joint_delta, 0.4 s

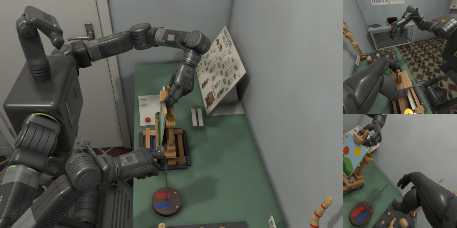R joints 146 104 -113 135 -90 58 -167, 372 -314 311, 38 18 -91, 82 38 42, 46, tips 15 16 124, 24 77 125, 6 77 125, -10 40 66, -21 39 59. L joints 101 19 -78 65 138 -92 -23, 434 2 322, -55 -1 -83, -1 100 0, 50, tips 14 -14 124, 24 -80 126, 6 -80 125, -10 -43 56, -22 -42 51. Torso joints 271. Base. Camera 409 -800 1021, 3 71 -71, 100 -5 0

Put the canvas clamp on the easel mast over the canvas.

R500500500500500500500499i500500500m500500500r500500500l500500500 L496501500503497503498487t501500500i500501500m500501500r500501501l500500500 B500500500
